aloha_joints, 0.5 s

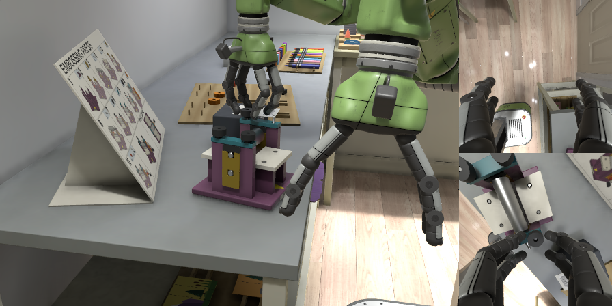R joints -44 14 75 20 126 139 -157, 445 160 939, 0 0 -100, 85 -52 0, 29, tips 19 -22 147, 18 23 147, -18 24 147, -18 -24 146. L joints 69 -17 89 51 127 138 -125, 246 628 969, 8 23 -97, 99 -7 7, 126, tips 18 74 147, 18 -74 147, -18 -74 147, -18 74 147. Torso joints 674. Base. Camera 276 1134 1229, 20 -91 -36, -98 -22 0
[1.203, -0.305, 1.556, 0.887, 2.217, 2.415, -2.189, 1.00, 0.018, 0.074, 0.147, 0.018, -0.074, 0.147, -0.018, -0.074, 0.147, -0.018, 0.074, 0.147, -0.775, 0.236, 1.308, 0.352, 2.207, 2.433, -2.748, 0.23, 0.019, -0.022, 0.147, 0.018, 0.023, 0.147, -0.018, 0.024, 0.147, -0.018, -0.024, 0.146, 0.674, 0.000, 0.000, 0.000]

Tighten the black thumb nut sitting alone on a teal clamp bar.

[1.203, -0.306, 1.557, 0.887, 2.217, 2.416, -2.189, 1.00, 0.018, 0.074, 0.147, 0.018, -0.074, 0.147, -0.018, -0.074, 0.147, -0.018, 0.074, 0.147, -0.782, 0.306, 1.234, 0.343, 2.226, 2.406, -2.722, 0.25, 0.019, -0.023, 0.147, 0.018, 0.024, 0.147, -0.018, 0.023, 0.147, -0.018, -0.023, 0.146, 0.674, 0.000, 0.000, 0.000]
